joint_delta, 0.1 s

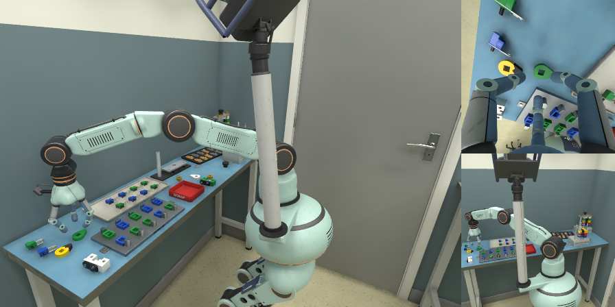R joints -45 56 43 -7 74 140, 470 478 64, 0 -1 -100, -5 -100 0, 48, tips 0 -32 146, 28 16 147, -28 16 147. Torso joints 244. Base. Camera -291 897 597, 41 -84 -36, -89 -45 3

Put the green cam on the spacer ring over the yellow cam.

R501501511500485502499t500500500i500500500m500500500 B500500500
